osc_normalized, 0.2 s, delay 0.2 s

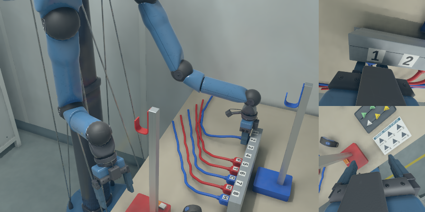R 386 -341 191, 33 -9 -94, -26 -97 0, 94. L 549 340 54, 2 1 -100, 20 -98 0, 33. Base. Camera 931 -881 1051, -48 68 -56, 81 58 1

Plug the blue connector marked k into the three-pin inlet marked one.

[0.000, 0.000, 0.000, 0.000, 0.000, 0.000, -1.00, 0.002, -0.001, 0.000, 0.000, 0.000, 0.000, 0.02, -0.002, 0.000, 0.001]
